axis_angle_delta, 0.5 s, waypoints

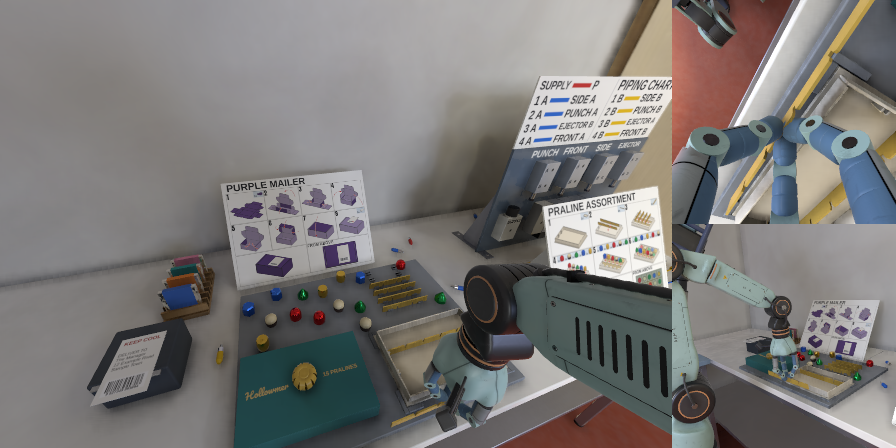R 285 23 914, 5 2 -100, 95 30 6, 0, tips 0 -9 146, 5 4 146, -5 4 146. Base. Camera 88 210 1367, 86 0 -51, 0 -100 0

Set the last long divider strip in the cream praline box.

position: 0.1 0.0 0.6; rotation: -0.41 0.91 0.00 3.4; gripper: 1.0; thumb: 0.0 1.6 -0.9; index: -1.9 -1.2 -1.4; middle: 1.9 -1.2 -1.4
base: 0.0 0.0 0.0
